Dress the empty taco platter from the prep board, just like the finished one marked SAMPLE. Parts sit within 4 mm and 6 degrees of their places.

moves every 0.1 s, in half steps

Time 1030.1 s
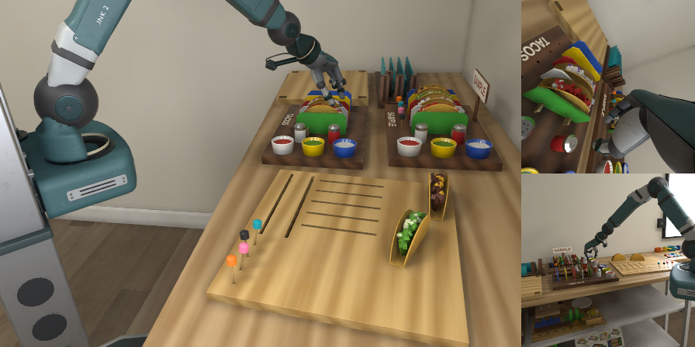C528 R542589519535591479562494578021t515521624i515572626m506543574e444491475

R517492399512534510500
R517494399513534508500
R517496401513534508500
R517498401513534508500
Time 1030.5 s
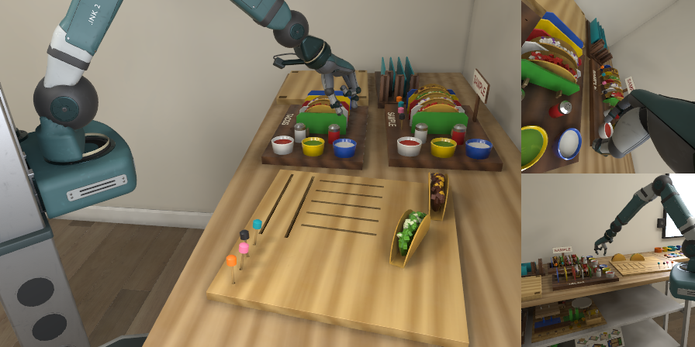C528 R545588498523596481581492558021t515521624i515572626m506543574e443489468

R517500401513536506500
R515500401513534506500
R515498401513534506500
R515498403513534506500
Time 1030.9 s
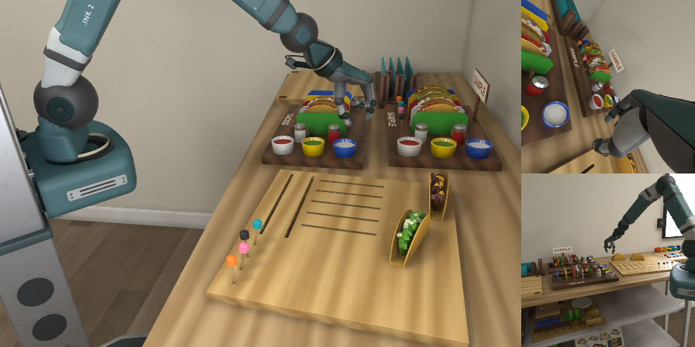C528 R547588480515598486592491537021t515521624i515572626m506543574e443488461

R515500403513534504500
R515500401513534504500
R515500401513536504500
R513502401514536502500
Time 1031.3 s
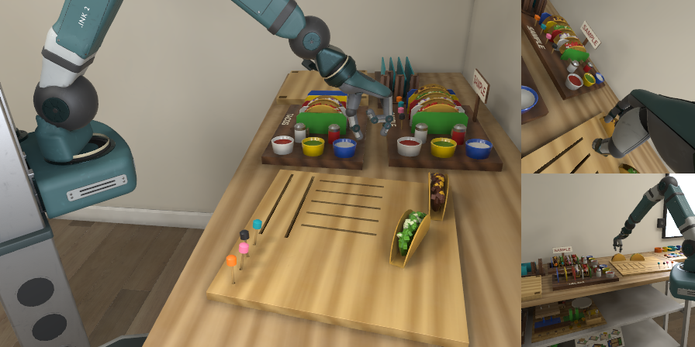C528 R551589457508600495599492506021t515521624i515572626m506543574e445489455

R513502401514534502500
R513504403514534502500
R511510400514534500500
R511514398512534500500
